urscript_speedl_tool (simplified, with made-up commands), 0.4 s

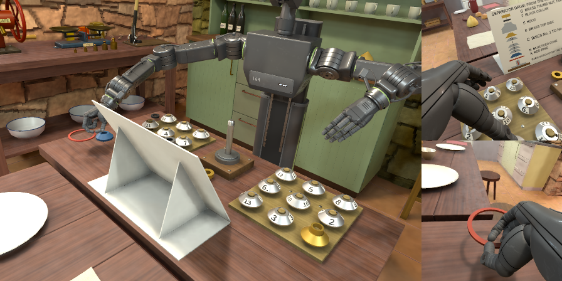R -376 508 1002, 11 85 -52, -95 -7 -30, 0, tips 14 30 91, 16 44 92, 5 37 58, -8 34 51, -18 34 46. L 369 334 795, -37 87 34, 67 0 74, 81, tips 13 10 103, 18 -89 104, 3 -90 105, -11 -90 102, -24 -88 86. Base. Camera 1346, 3 45 89, 100 -8 0

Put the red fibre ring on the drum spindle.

right: speedl(in_tool([0.050, -0.109, -0.020, 0.36, 0.05, -0.51]), a=5)
right: rq_move(255)
right: set_thumb([0.000, 0.000, 0.000])
right: set_index([0.000, 0.000, 0.000])
right: set_middle([0.000, 0.000, 0.000])
right: set_ring([0.000, 0.000, 0.000])
right: set_little([0.000, 0.000, 0.000])
left: speedl(in_tool([0.000, 0.000, 0.000, 0.00, 0.00, 0.00]), a=5)
left: rq_move(0)
left: set_thumb([0.000, 0.000, 0.000])
left: set_index([0.000, 0.000, 0.000])
left: set_middle([0.000, 0.000, 0.000])
left: set_ring([0.000, 0.000, 0.000])
left: set_little([0.000, 0.000, 0.000])
set_base([0.000, 0.000, 0.000])
